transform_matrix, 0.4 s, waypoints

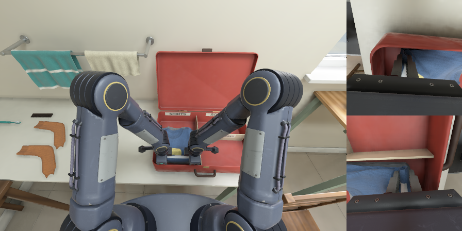R 362 -96 55, 11 1 -99, -99 1 -11, 21. L 363 51 55, 10 0 -99, 99 -1 10, 9. Base. Head 0 50. Camera 49 0 777, 64 0 -77, 0 -100 0
right matrix: -0.009 -0.994 0.110 0.362 -1.000 0.009 0.006 -0.096 -0.007 -0.110 -0.994 0.055; gripper: 0.021
left matrix: 0.012 0.995 0.104 0.363 1.000 -0.012 -0.003 0.051 -0.002 0.104 -0.995 0.055; gripper: 0.009
base: 0.000 0.000 0.000
head: 0.000 0.874

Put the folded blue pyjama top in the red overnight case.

right matrix: -0.008 -0.994 0.106 0.362 -1.000 0.008 0.000 -0.096 -0.001 -0.106 -0.994 0.055; gripper: 0.032
left matrix: 0.012 0.995 0.103 0.363 1.000 -0.012 -0.002 0.051 -0.001 0.103 -0.995 0.054; gripper: 0.032
head: -0.003 0.872
